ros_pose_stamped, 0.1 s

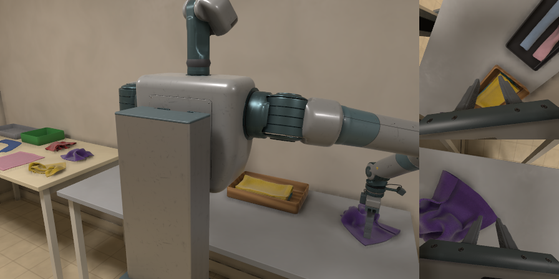R 554 -486 845, -1 0 -100, -100 3 1, 40. L 618 167 1034, 0 -17 -99, 71 69 -12, 55. Base. Camera -666 -417 1532, 85 45 -28, 47 -88 1
right_pose: {position: {x: 0.5544, y: -0.4857, z: 0.8452}, orientation: {x: 0.695, y: -0.719, z: -0.005, w: 0.002}}
right_gripper: {position: 0.0397}
left_pose: {position: {x: 0.6185, y: 0.1671, z: 1.0341}, orientation: {x: 0.382, y: 0.920, z: -0.080, w: 0.031}}
left_gripper: {position: 0.0548}
base: {forward: 0.0000, left: 0.0000, turn_left: 0.000}

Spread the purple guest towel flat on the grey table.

right_pose: {position: {x: 0.5540, y: -0.4865, z: 0.8226}, orientation: {x: 0.695, y: -0.719, z: -0.004, w: 0.002}}
left_pose: {position: {x: 0.6186, y: 0.1670, z: 1.0340}, orientation: {x: 0.382, y: 0.920, z: -0.080, w: 0.031}}
base: {forward: -0.0001, left: 0.0002, turn_left: 0.000}
